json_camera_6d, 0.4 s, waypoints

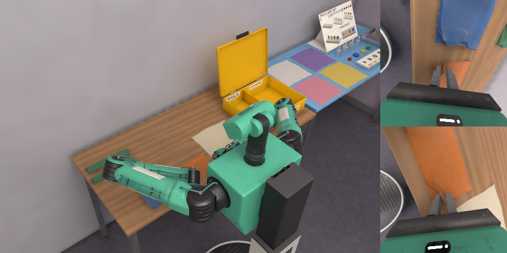R 124 214 1982, -52 43 74, -37 -89 26, 14. L -54 309 1885, -32 33 89, -52 -85 13, 15. Base. Camera 1519, -1 -74 -67
{"right": {"position": [0.124, 0.214, 1.982], "rotation": [-0.772, 0.141, -0.620, -0.371, -0.892, 0.259], "gripper": 0.014}, "left": {"position": [-0.054, 0.309, 1.885], "rotation": [-0.795, 0.419, -0.438, -0.517, -0.846, 0.130], "gripper": 0.015}, "base": [0.000, 0.000, 0.000]}

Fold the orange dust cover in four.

{"right": {"position": [0.128, 0.216, 1.978], "rotation": [-0.843, 0.016, -0.538, -0.299, -0.845, 0.444], "gripper": 0.024}, "left": {"position": [-0.050, 0.311, 1.879], "rotation": [-0.795, 0.420, -0.437, -0.556, -0.793, 0.249], "gripper": 0.024}, "base": [0.000, 0.000, 0.000]}
